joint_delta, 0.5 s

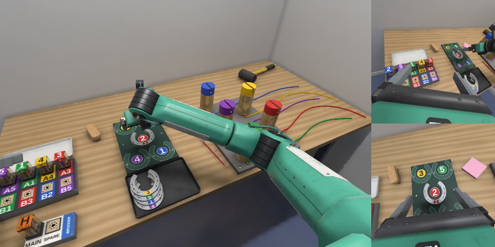R joints 60 20 -61 90 -148 83 51, 734 -64 920, 59 5 -80, 9 -100 0, 110. L joints 54 76 -50 132 59 -52 -141, 561 286 1054, 73 -35 -59, -39 -92 6, 110. Torso joints 616. Camera 134 -27 1416, 71 -25 -65, -33 -94 0

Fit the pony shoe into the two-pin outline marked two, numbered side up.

R505506505525508524507500 L500500500500500499500500
